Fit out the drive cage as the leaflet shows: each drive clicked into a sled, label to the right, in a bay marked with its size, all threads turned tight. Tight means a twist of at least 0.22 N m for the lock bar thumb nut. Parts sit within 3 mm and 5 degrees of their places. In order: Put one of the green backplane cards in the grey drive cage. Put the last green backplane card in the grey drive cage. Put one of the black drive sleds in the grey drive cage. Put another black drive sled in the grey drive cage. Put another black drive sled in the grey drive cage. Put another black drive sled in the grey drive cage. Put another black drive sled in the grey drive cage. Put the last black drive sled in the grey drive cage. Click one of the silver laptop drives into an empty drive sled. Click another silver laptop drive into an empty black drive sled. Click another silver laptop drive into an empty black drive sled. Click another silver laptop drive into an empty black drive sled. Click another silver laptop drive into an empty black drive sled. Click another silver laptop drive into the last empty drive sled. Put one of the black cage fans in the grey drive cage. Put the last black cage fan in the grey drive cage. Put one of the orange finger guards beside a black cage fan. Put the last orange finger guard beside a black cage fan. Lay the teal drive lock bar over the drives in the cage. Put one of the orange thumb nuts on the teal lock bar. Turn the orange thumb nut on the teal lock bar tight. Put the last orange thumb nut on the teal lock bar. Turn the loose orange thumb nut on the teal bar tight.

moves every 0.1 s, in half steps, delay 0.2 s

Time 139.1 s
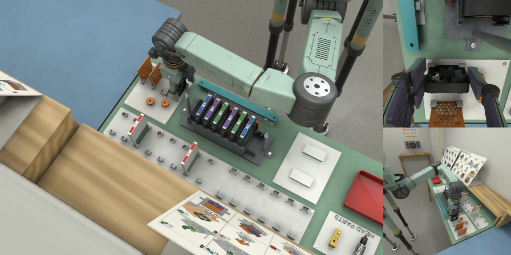C566 R469772401500600500448500415059e548714356

R502408499
R507396496
R526400478
R547418459
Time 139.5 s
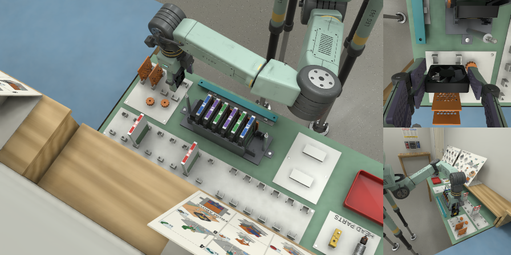C566 R469757401500600500448500415059e548708358

R565442442
R574468434
R581490427
R586504426
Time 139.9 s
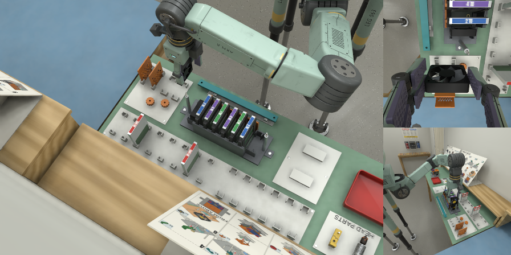C566 R478739394499600500448500415059e559702359

R586508426e602518497
R586508424e605506510
R587510425e601510515
R586510426e599500526
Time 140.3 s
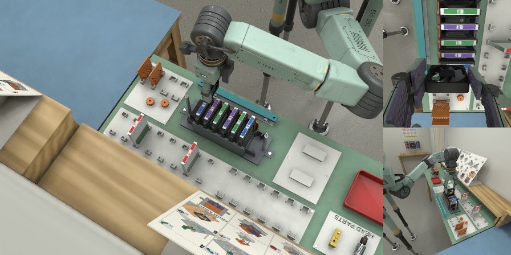C566 R497738378499600500448500415059e580707357

R582512429e588502528
R573516437e575504527
R549528455e555498526
R527542475e534504516
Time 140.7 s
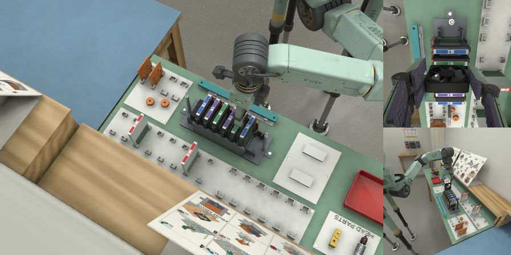C566 R515740362499600500448500415059e601708361

R509550492e518516502
R502552499
R500554500
R500552500
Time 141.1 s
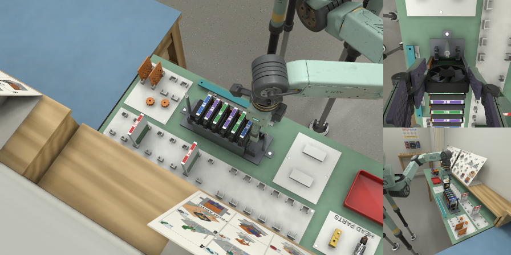C566 R523748356500600500448500415059e610710365

R500546500
R500538500
R500522500
hold
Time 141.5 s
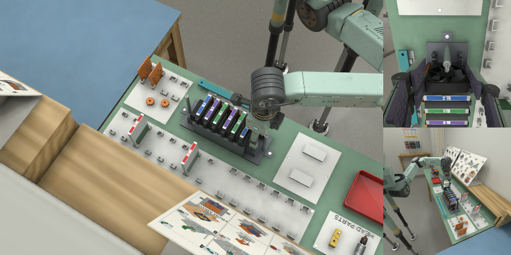C566 R523760356500600500448500415059e611715364

hold
hold
R501508502
R501516502
R500522500
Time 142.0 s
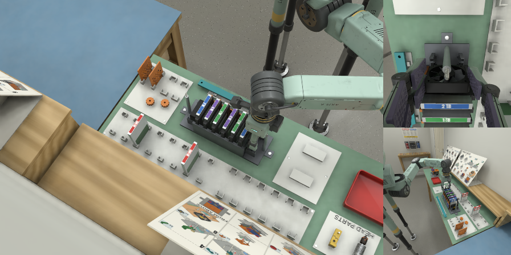C566 R523762356500600500448500415059e612716363

R500526500
R500530500
R500530500
R500526500
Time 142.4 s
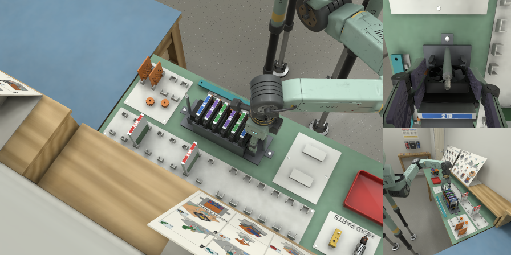C566 R523767356500600500448500415059e612718363

R500520500
hold
R500504500
hold
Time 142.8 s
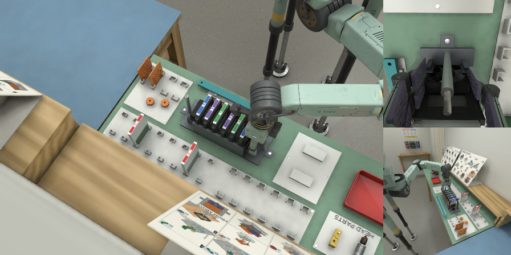C566 R523773356500600500448500415059e612721362

hold
R500504500500500500510
R500504500500500500507
hold
hold
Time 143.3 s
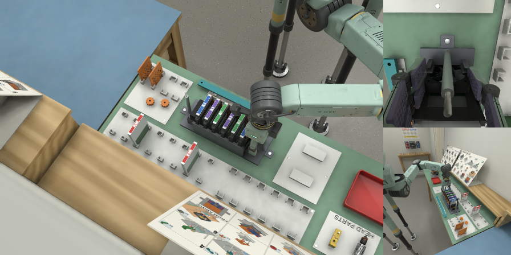C566 R523773356500600500448500415060e612721362

hold
hold
R500482500
R500464500
R500444500
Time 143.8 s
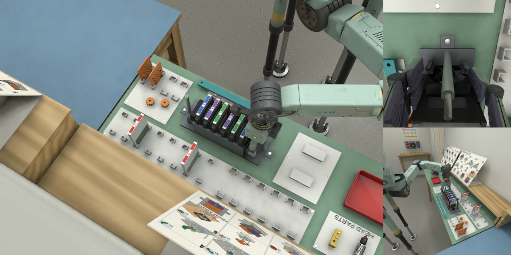C566 R523773356500600500448500415066e613721362

R500428500
R497414502
R491408508
R469432525
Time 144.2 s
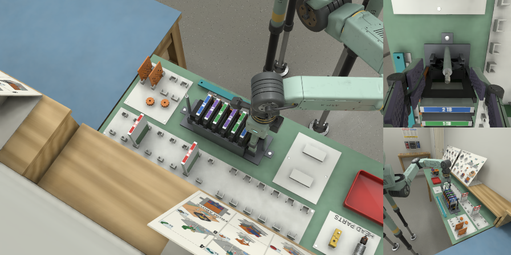C566 R523762356500600500448500415066e612716363

R445466544500500500506
R423488558
R414498566
R414500569
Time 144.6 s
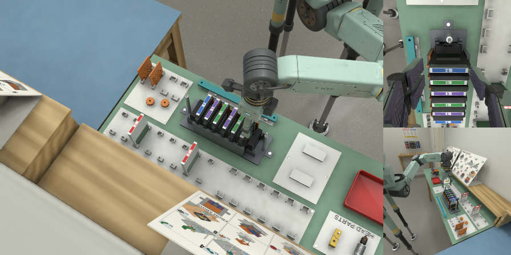C566 R516747361499600500448500415066e604707363

R417500570e405490484
R412500570e396506480
R411502571e392500490
R412502570e390504497
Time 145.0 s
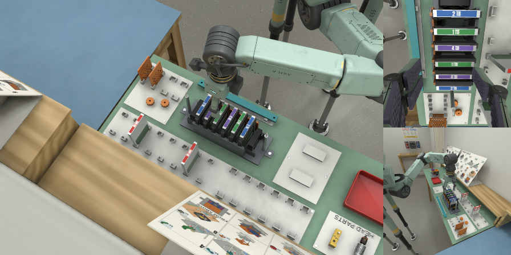C566 R497746376500600500448500415072e585701360

R414502569e389514502
R414510569e392510512
R416518568
R416526568
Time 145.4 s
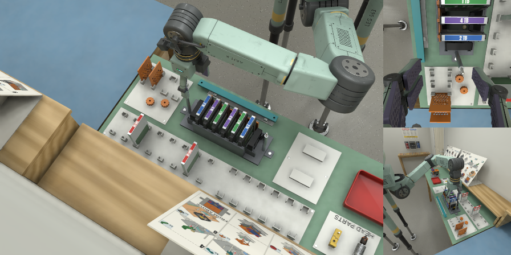C566 R478747391500600500448500415072e560703358

R416532565
R421536562
R431538555
R454538535
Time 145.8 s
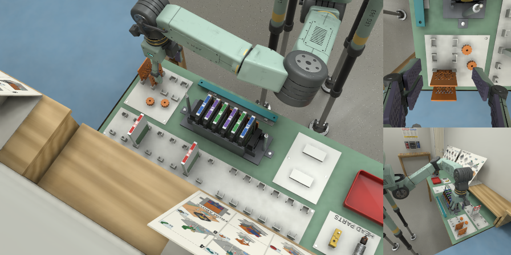C566 R459752406500600500448500415072e538703364

R477536516
R494522502
hold
hold
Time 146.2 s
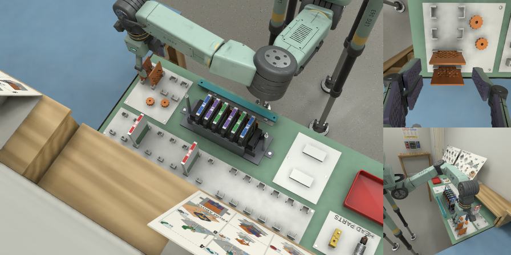C566 R448760414500600500448500415072e526706369

hold
R500512500
R500524500
R500530500
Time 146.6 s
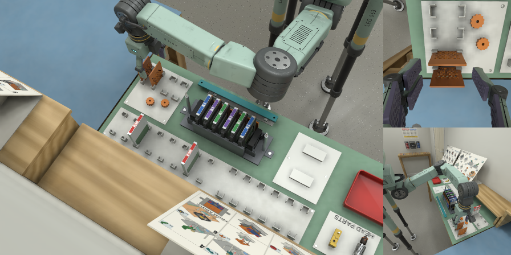C566 R448761414499600500448500415072e526707369

R500528500
R500516500
hold
hold
